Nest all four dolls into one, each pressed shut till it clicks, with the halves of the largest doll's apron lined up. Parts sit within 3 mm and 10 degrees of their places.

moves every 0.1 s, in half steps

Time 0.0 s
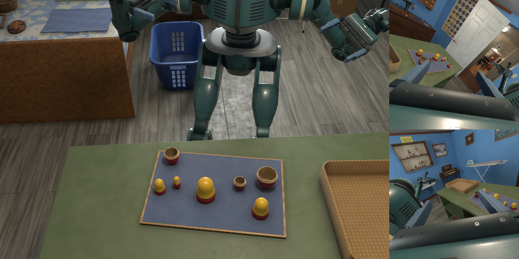C544 R472643536583507444444502417109e423701610 L599656502417506445447460575110e642709582

hold
B501499500
B502496501
B504492503
B506488505
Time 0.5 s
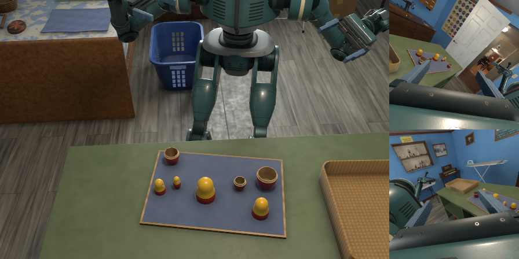C544 R471643536583507445444502417109e421701609 L598656502417506445447460575110e640709582

B509485506
B511482508
B513478509
B514475510
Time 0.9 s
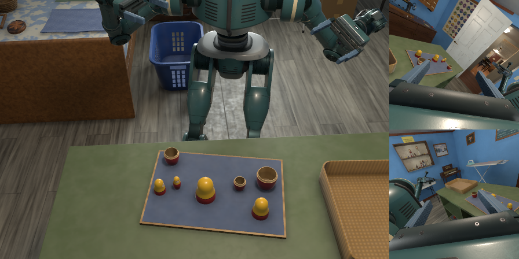C544 R464643531584507447446502416109e412701603 L591656500418506443445460574110e632709581

B516472511
B518470512
B519468513
B520466514
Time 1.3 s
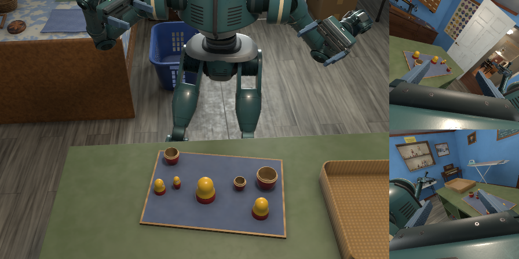C544 R452643523586507450449502414109e398701593 L581656497420506440443460572110e618709579

B521464515
B521463515
B522462515
B522462515
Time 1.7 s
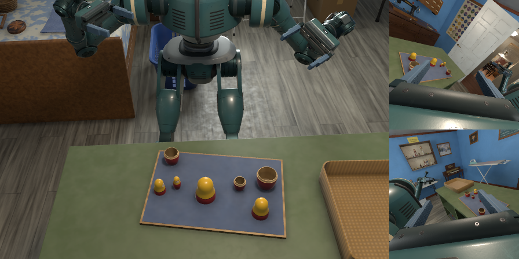C544 R438643513588507454453502412109e381701581 L568656493423506436440460569110e602709576

B522462515
B522462515
B522463515
B521464515
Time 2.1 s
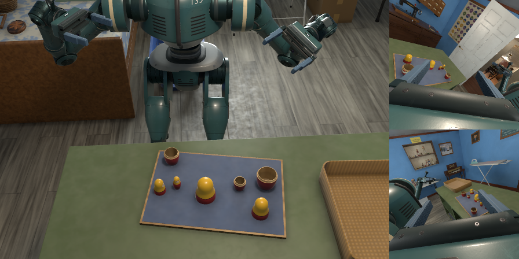C544 R424643501590507458458502409109e364701567 L554656487426506433436460566110e585709573

B520465514
B519467513
B518470512
B517472512
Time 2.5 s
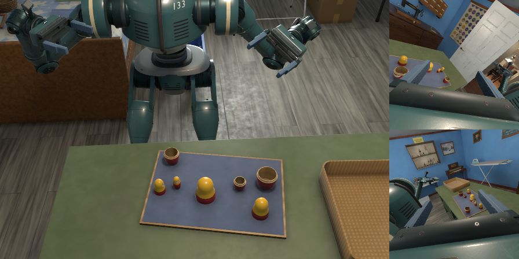C544 R412643491592507462461502408109e350701553 L543656482429506430434460563110e570709569

B515475510
B513478509
B510481508
B509484507
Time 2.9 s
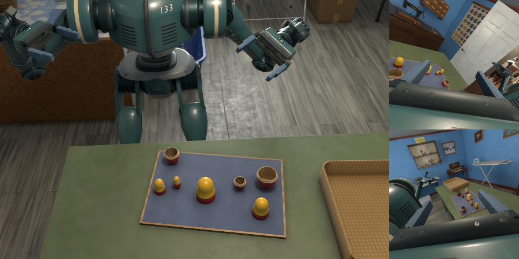C544 R405643483593507464464502407109e340701544 L536656478431506428432460561110e560709566

B507488505
B505492503
B502495501
hold
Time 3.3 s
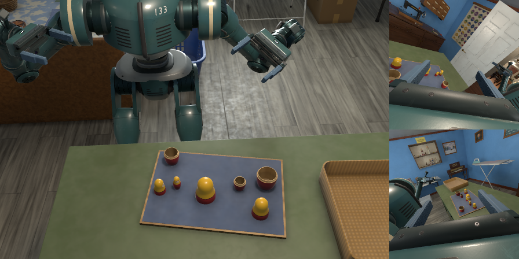C544 R401643480593507465465502406109e337701541 L533656477432506427431460561110e556709564

hold
hold
hold
hold
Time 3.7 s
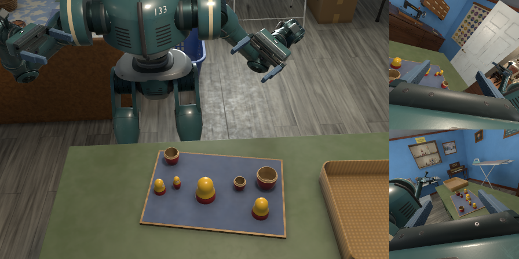C544 R401643480593507465465502406109e337701541 L533656477432506427431460561110e556709564

L486514488500500496460
L473532475502502490460
L459548461505504482460
L449560451505504478460
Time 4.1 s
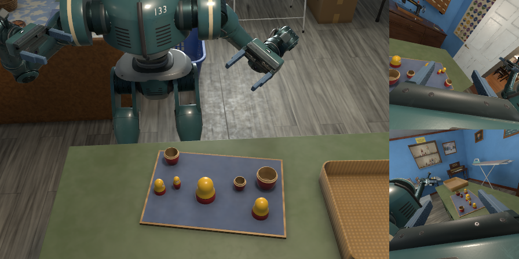C544 R401643480593507465465502406109e337701541 L526664470431515429429465561084e557709563

L444566444503504478460
L441568446503506476460
L443568446505506476467
L444568444505506476500
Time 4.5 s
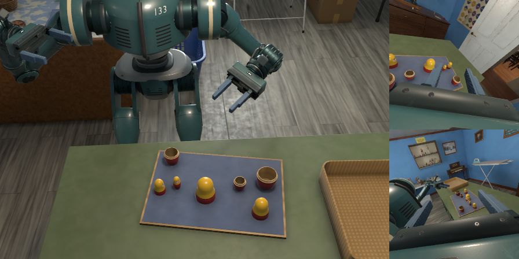C544 R401643480593507465465502406109e337701541 L513679458432528432427476564048e562706558

L444568444505506476500
L442568444505506476500
L444568444505508478500
L446568444505508478500
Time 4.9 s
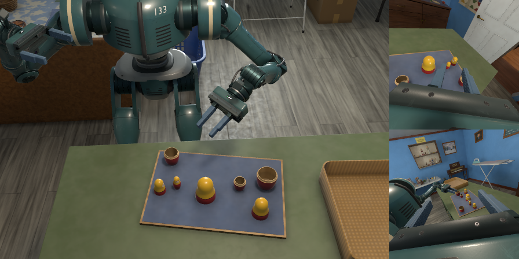C544 R401643480593507465465502406109e336701541 L502692447434540437427485567038e564705543

L444568444505508476500
L444566444505508476500
L447562447505508478500
L451558453503508480500
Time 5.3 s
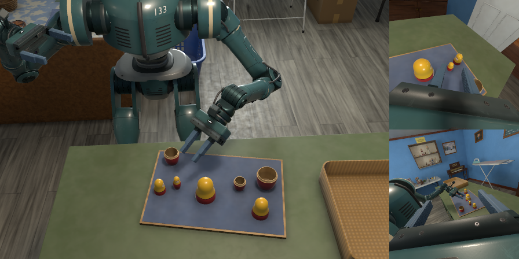C544 R401643480593507465465502406109e336701541 L490706435438553442430495571038e558708527

L463542465502506486500
L479526477502504492500
L490514488
L494506494500500498500
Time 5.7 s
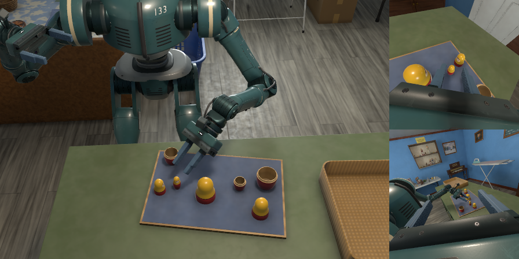C544 R401643480593507465465502406109e336701541 L484713430440558445432499573038e553709520

L498500498500500498500
L500500500
hold
hold
hold
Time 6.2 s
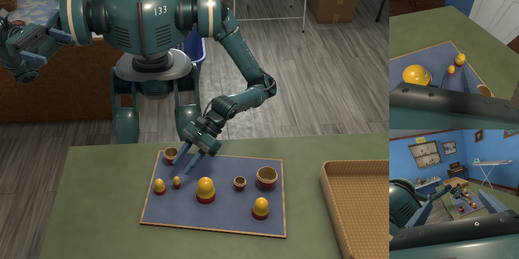C544 R401643480593507465465502406109e337701541 L484713430441559445432499573038e552709520

L494510492
L488522484
L487524482
L488520486
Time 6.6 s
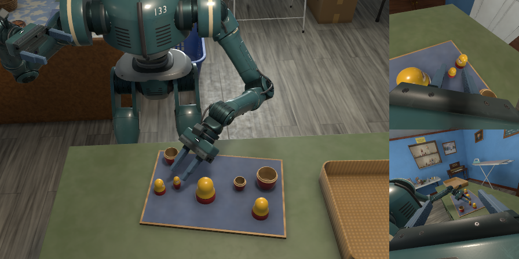C544 R401643480593507465465502406109e337701541 L482718427441559445432499573038e550711519

L490516490
L492514492
L494508494
L498502498
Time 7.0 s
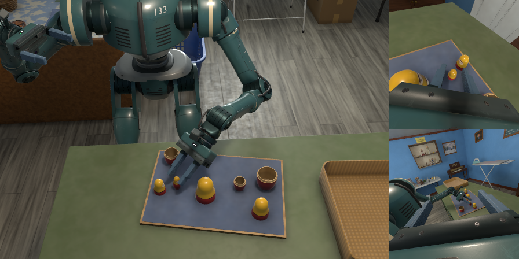C544 R401643480593507465465502406109e337701541 L480720425440559445432499573038e548711518

hold
L502500500500498500462
L500500500
hold
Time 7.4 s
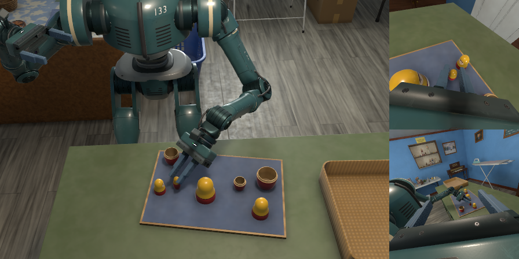C544 R401643480593507465465502406109e337701541 L481720425441559445431499573019e548712518

hold
hold
hold
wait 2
L504480500e496500496
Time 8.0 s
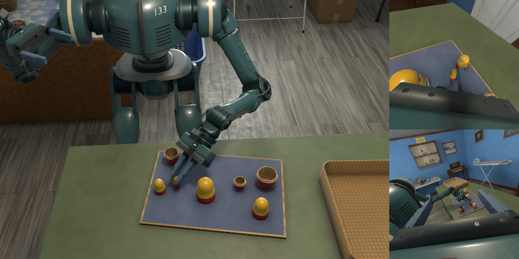C544 R401643480593507465465502406109e337701541 L481720425441559445431499573017e548712518

L508458500500496500500e500496490
L518438499500488500500
L532424497500480500500
L544416495500474500500
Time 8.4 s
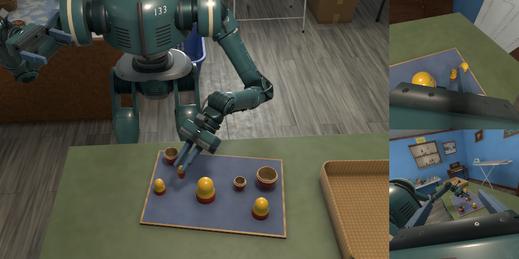C544 R401643480593507465465502406109e336701541 L486705425447559439424499565017e549710515

L548418495500468500500
L552438497500466500500
L554462498500466500500
L556486498500466500500
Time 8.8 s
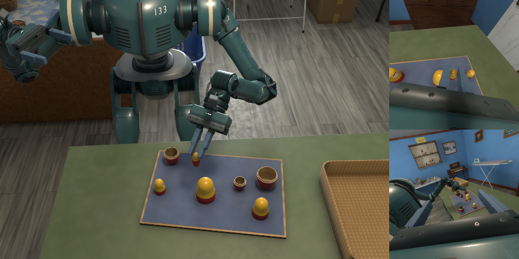C544 R401643480593507465465502406109e336701541 L497693424464559427410499544017e552707513

L556504498500464500500
L556522498500464500500
L556538500500466500500
L552548501500468500500
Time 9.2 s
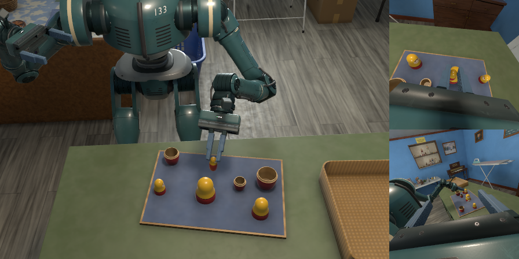C544 R401643480593507465465502406109e336701541 L509700424484559421402499519017e552709518

L546552501500470500500
L534542501500478500500
L522530501500486500500
L512516500
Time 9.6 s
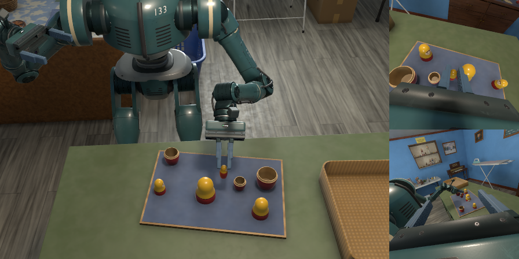C544 R401643480593507465465502406109e336701541 L516708424496559419400499504017e551713525

L504508500500498500500
L502502500
hold
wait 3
L524500499500498500500
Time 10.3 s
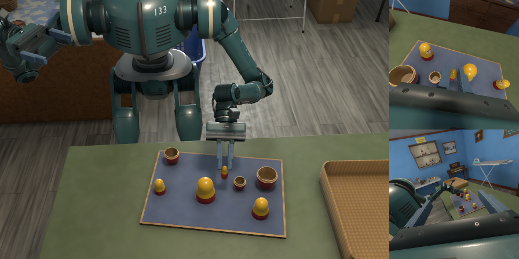C544 R401643480593507465465502406109e336701541 L517708424496559419400499504017e551713526

L548502499
L554516500502500500500
L546530499
L528540499500498500500
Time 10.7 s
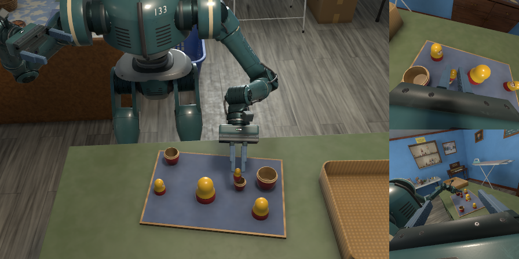C544 R401643480593507465465502406109e336701541 L527711424496560420400499503017e556711531

L510542500
L502534500
L500520500
L500510500
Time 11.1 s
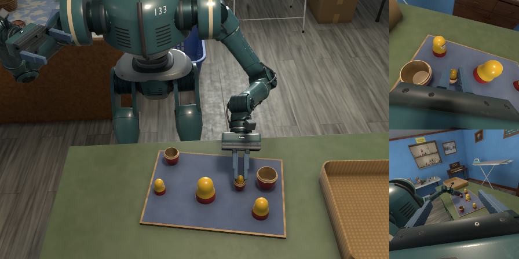C544 R401643480593507465465502406109e336701541 L528718424497559420400499502017e555712534

hold
L500502500
hold
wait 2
L498500500500500500515
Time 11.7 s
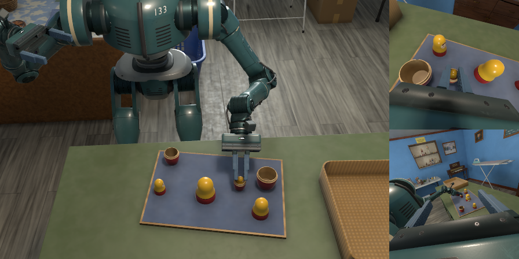C544 R401643480593507465465502406109e336701541 L528719424497559420400499502017e555712534

hold
hold
hold
hold
hold
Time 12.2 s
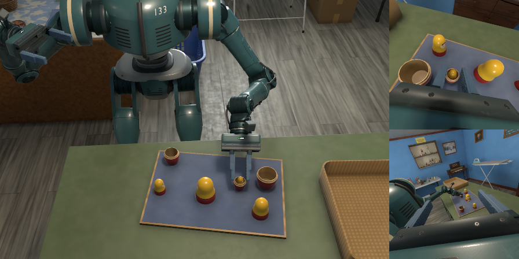C544 R401643480593507465465502406109e336701541 L528719424497559420400499502032e555712534

L502482516500500500516
L495466530
L465464527502504498500
L429472518504506498500
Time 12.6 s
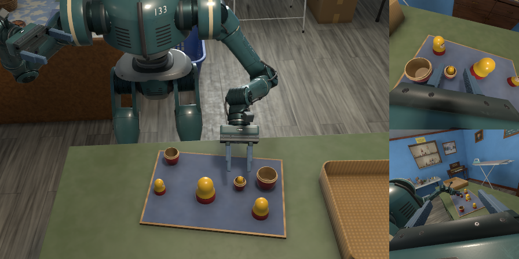C544 R401643480593507465465502406109e336701541 L525714428497560420400499504048e556712535

L406482505506508500500
L394494497506510500500e462510441
L390500491506510500500e498476424
L392504491508510500500e521450411
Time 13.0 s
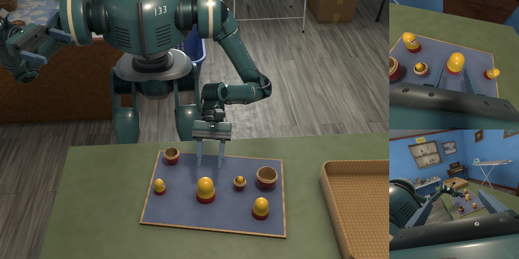C544 R401643480593507465465502406109e336701541 L503711428492563423401499510048e550712522

L398510493508510500500e513446410
L396512493506510500500e490456416
L400516493506510500500e472466423
L410516493506510500500e464478437
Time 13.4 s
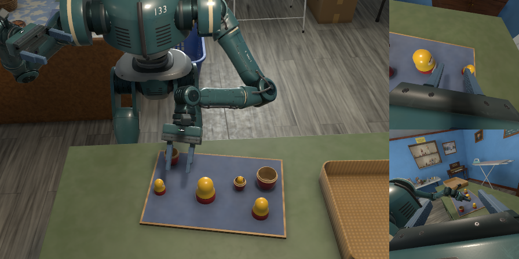C544 R401643480593507465465502406109e337701541 L481714427487567427401499517048e548702503

L434514496504508500500e467486457
L458508497e477492473
L478504499502502500500
L490502500
